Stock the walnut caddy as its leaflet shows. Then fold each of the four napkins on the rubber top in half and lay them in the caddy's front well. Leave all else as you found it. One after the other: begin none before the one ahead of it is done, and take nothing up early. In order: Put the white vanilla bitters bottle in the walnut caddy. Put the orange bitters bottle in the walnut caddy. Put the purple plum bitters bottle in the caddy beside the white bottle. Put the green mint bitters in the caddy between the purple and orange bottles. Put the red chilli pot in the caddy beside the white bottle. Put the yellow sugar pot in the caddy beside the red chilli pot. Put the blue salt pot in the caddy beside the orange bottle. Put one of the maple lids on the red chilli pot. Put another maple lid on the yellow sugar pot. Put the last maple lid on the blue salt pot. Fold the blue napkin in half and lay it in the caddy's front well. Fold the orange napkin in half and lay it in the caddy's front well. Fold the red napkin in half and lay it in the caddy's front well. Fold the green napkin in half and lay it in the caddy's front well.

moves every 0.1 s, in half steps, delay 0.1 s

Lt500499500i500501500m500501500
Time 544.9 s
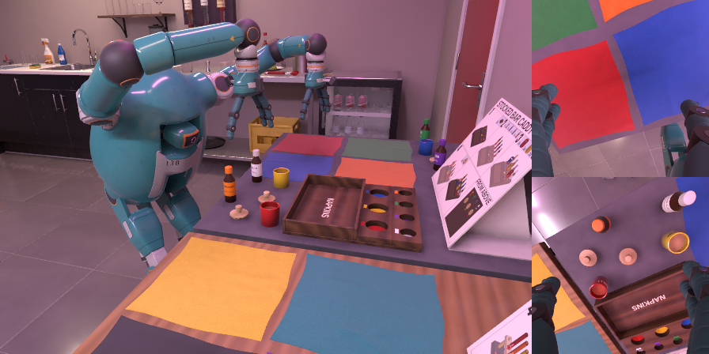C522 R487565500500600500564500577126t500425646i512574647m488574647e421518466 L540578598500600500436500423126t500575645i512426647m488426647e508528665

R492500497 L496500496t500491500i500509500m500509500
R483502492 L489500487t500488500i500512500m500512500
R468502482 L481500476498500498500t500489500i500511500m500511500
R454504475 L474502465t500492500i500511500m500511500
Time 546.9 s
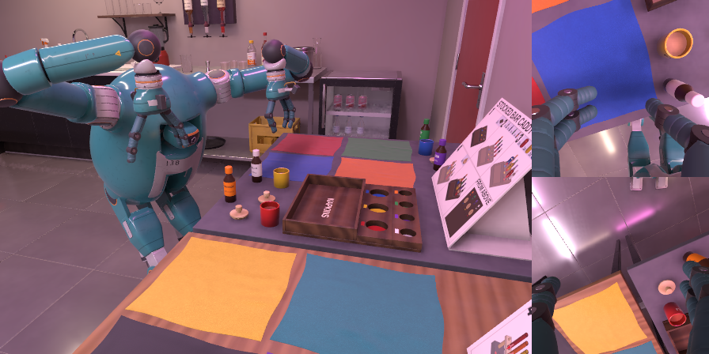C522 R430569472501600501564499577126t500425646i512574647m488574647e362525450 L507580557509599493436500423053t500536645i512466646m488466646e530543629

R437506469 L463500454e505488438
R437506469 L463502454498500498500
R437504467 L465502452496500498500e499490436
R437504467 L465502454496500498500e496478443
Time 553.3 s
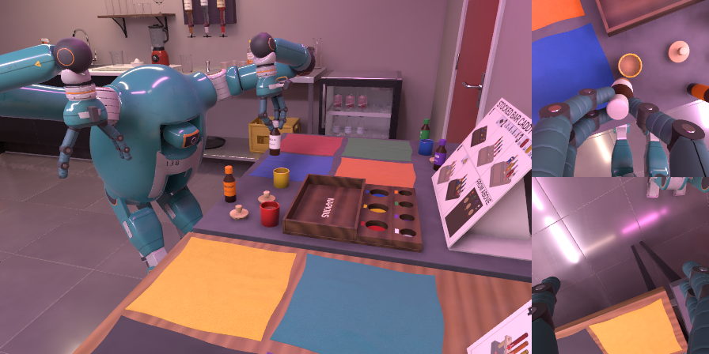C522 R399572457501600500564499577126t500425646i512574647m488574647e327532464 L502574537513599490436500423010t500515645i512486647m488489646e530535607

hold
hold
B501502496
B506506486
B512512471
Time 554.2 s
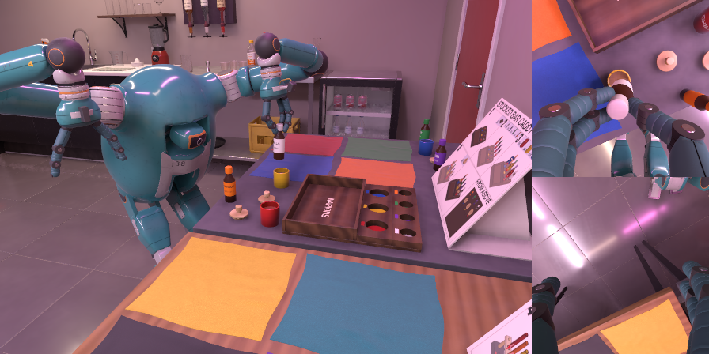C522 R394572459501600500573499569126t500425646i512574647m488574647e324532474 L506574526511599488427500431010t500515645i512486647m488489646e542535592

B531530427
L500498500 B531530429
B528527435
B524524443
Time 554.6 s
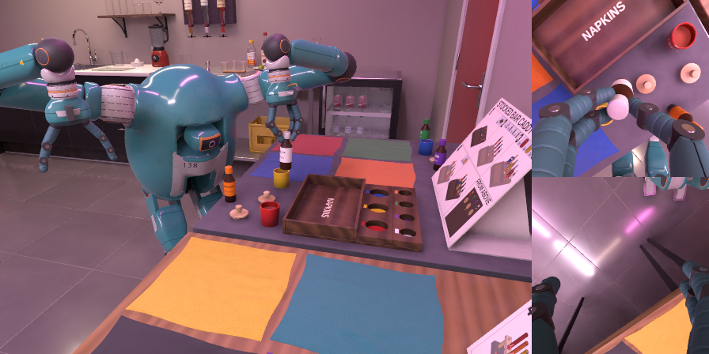C522 R386572463501600500586499552126t500425646i512574647m488574647e320532493 L510574504509599486414500449010t500515645i512486646m488489646e559535561

B519519454
B514514467
L498498502498500500500 B507507482
hold
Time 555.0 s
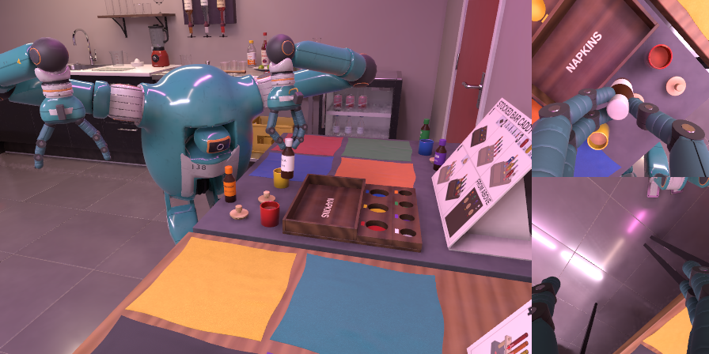C522 R382572466501600500592499539126t500425646i512574647m488574647e321532506 L510574489506599485408500461010t500515645i512486646m488489646e567535539

L496498502
hold
Li500515493m500510496
hold
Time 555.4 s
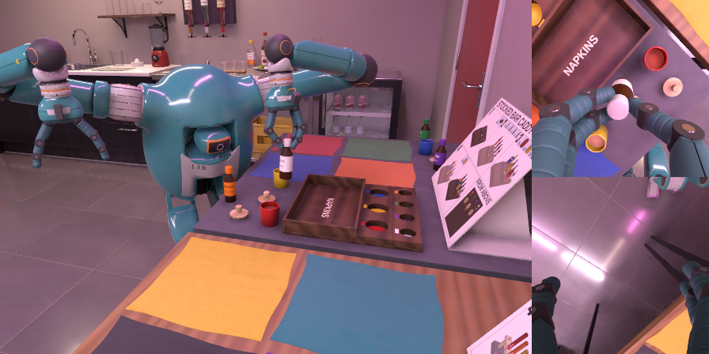C522 R381572466501600500592499538126t500425646i512574647m488574647e320532506 L509574489506599484407500462010t500515645i512486646m488489646e567535537

hold
hold
L513500493
L530500485
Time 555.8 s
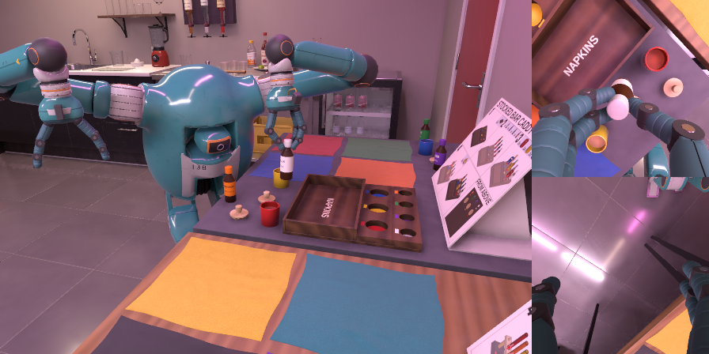C522 R381572466501600500592499538126t500425646i512574647m488574647e321532506 L510574489506599484407500462010t500515645i512486646m488489646e567535537

L549500477
L562500469
L570502463
L575502462
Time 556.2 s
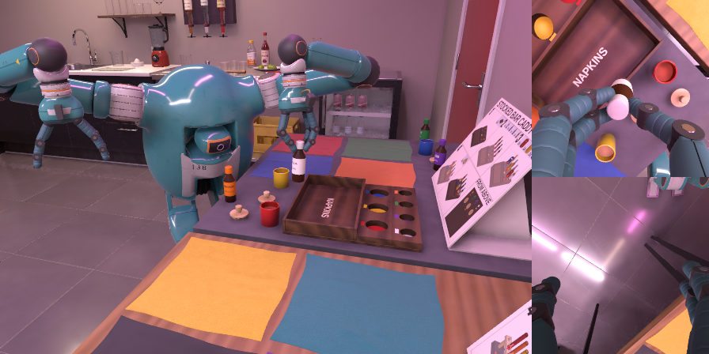C522 R381572466501600500592499538126t500425646i512574647m488574647e321532506 L519574484506599484407500462010t500515645i512486646m488489646e570536541

L577502462
L577502462
L577504462500500498500
L577506462
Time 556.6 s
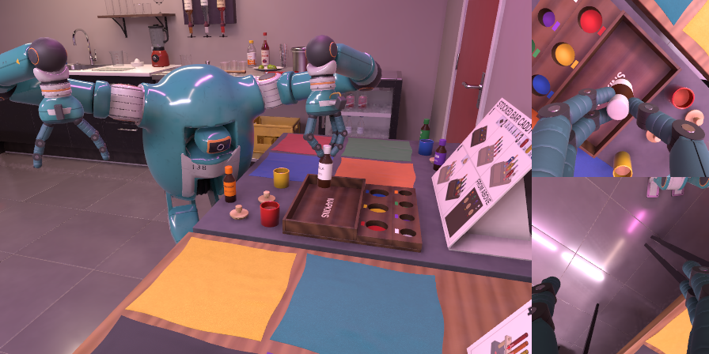C522 R381572466501600500592499538126t500425646i512574647m488574647e321532506 L535575475506599484407499462010t500515645i512486646m488489646e572539544

L575508462500500496500
L575510462500500496500
L575510460503500494500
L575510462
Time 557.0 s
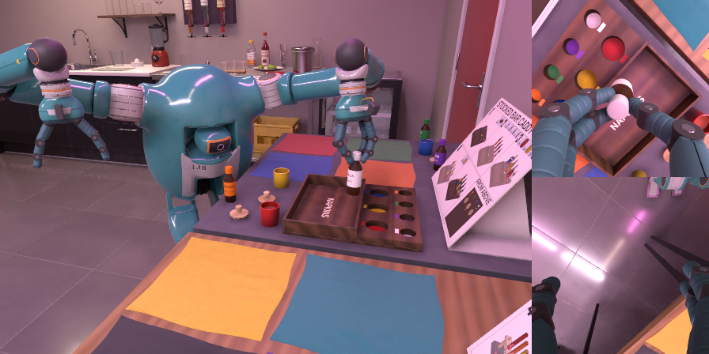C522 R381572466501600500593499538126t500425646i512574647m488574647e321532506 L552577466507599485407501462010t500515645i512486646m488489646e571540542

L570510463500500496500
L566510465500500496500
L551508471500500496500i500516493m500509497
L534504482500500496500
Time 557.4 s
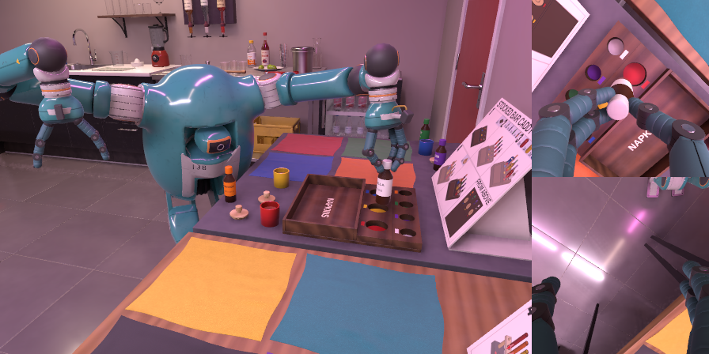C522 R381572466501600500593499538126t500425646i512574647m488574647e321532506 L565579459510599487407504463010t500515645i512486646m488489646e569541537

L517500492
hold
hold
hold
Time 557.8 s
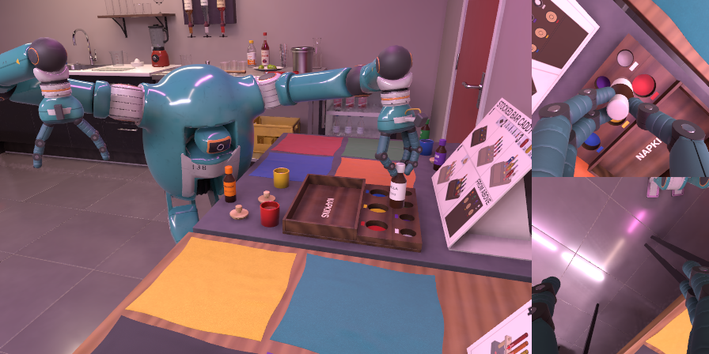C522 R381572466501600500592499538126t500425646i512574647m488574647e321532506 L572580455511599488407506463010t500515645i512486646m488489647e567541535

L501502492
L506506485
L509512473
L512516465
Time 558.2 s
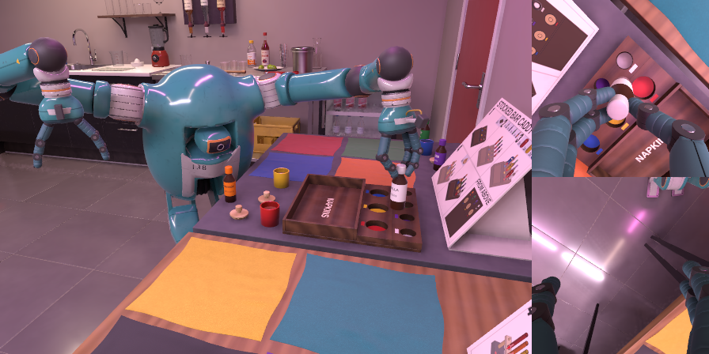C522 R381572466501600500592499538126t500425646i512574647m488574647e321532506 L572580454511599487407506463010t500515645i512486646m488489647e566542533

L514520461
L514522463
L511528473
L506532485
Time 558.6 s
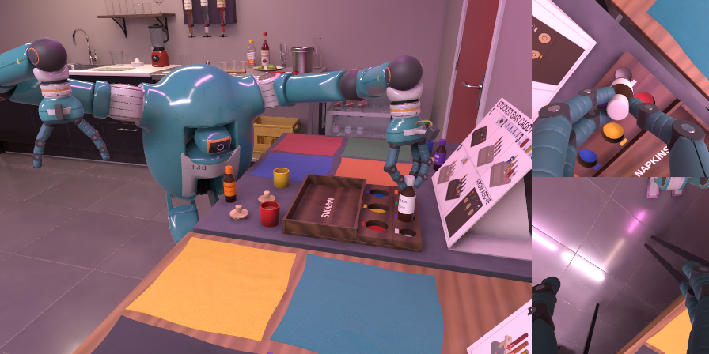C522 R381572466501600500593499538126t500425646i512574647m488574647e321532506 L575585446511599488407506463010t500515645i512486646m488489647e560543526

L503530494
L502522498
L500510500t500486495i500517492
hold
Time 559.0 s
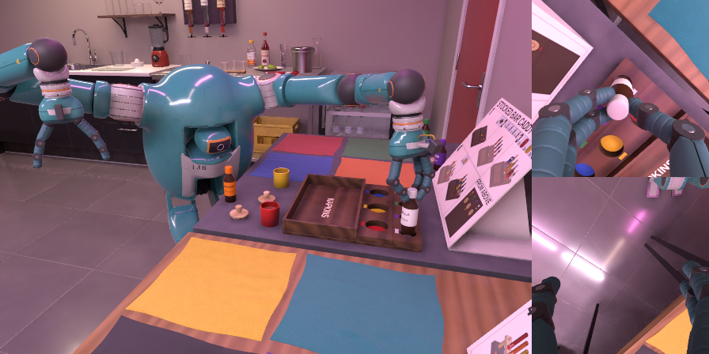C522 R381572466501600500592499538126t500425646i512574647m488574647e321532506 L576591444512599488407506463010t500515645i512486646m488489647e559546524

hold
hold
L500500500
L498504500
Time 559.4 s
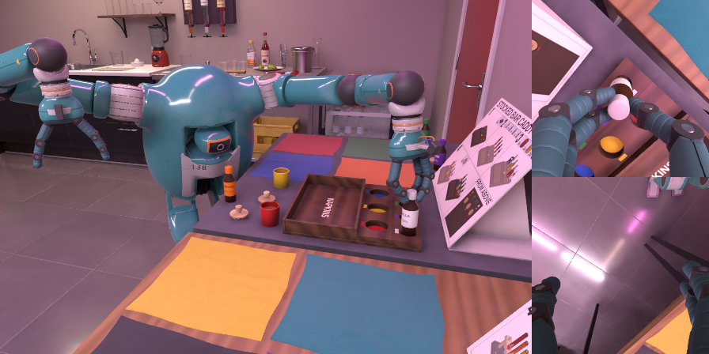C522 R381572466501600500592499538126t500425646i512574647m488574647e321532506 L576591444512599487407506463010t500515646i512487646m488489647e559546524

L498506500
L498508500
L500508500
L500510500
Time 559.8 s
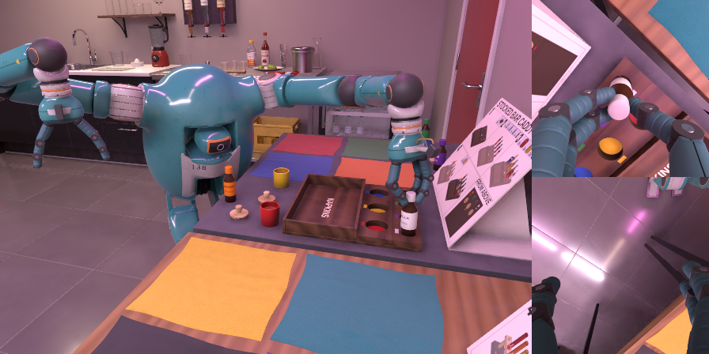C522 R381572466501600500593499538126t500425646i512574647m488574647e321532506 L575593443512599487407506463010t500515646i512487646m488489647e560547524

L500510500
L500508500
L500508500
L500508500
